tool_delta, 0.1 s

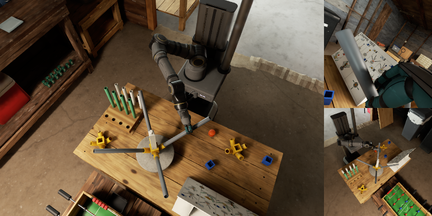R 110 929 415, 29 92 -26, 0 -27 -96, 15, tips 10 24 107, 17 51 105, 3 51 106. Base. Camera 1918, -3 87 50, 100 3 0

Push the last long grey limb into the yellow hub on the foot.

R498500501500500500485t504526492i499487495m501488495 B500500500
